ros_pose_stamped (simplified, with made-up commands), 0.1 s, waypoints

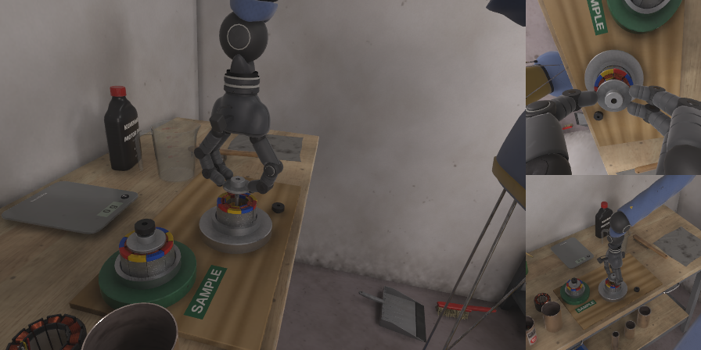R 666 65 119, 0 1 -100, 97 -23 0, 46, tips 0 -35 160, 15 33 161, -15 33 161. Camera 494 572 399, 21 -88 -43, -96 -27 7
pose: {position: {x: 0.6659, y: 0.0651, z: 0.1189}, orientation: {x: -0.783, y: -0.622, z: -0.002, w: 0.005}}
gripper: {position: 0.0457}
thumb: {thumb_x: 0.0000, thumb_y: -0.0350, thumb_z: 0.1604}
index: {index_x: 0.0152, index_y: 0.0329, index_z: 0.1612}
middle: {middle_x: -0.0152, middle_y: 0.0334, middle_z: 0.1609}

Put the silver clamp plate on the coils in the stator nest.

pose: {position: {x: 0.6662, y: 0.0644, z: 0.1063}, orientation: {x: -0.783, y: -0.622, z: -0.002, w: 0.005}}
gripper: {position: 0.0306}
thumb: {thumb_x: 0.0000, thumb_y: -0.0210, thumb_z: 0.1544}
index: {index_x: 0.0152, index_y: 0.0220, index_z: 0.1572}
middle: {middle_x: -0.0152, middle_y: 0.0230, middle_z: 0.1569}
